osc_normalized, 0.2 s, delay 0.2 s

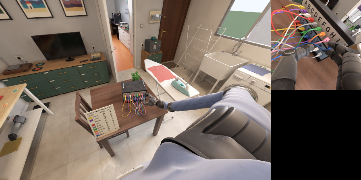R 703 -540 876, 89 18 -41, 38 -80 47, 40, tips 0 -18 177, 15 47 178, -15 42 177. Base. Camera 121 -54 1737, 61 -39 -69, -54 -84 0

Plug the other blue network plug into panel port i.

[0.006, -0.005, 0.004, 0.000, 0.000, 0.000, 0.36, 0.000, 0.000, 0.000, 0.000, 0.000, 0.000, 0.000, -0.011, -0.002, 0.000, 0.000, 0.000]
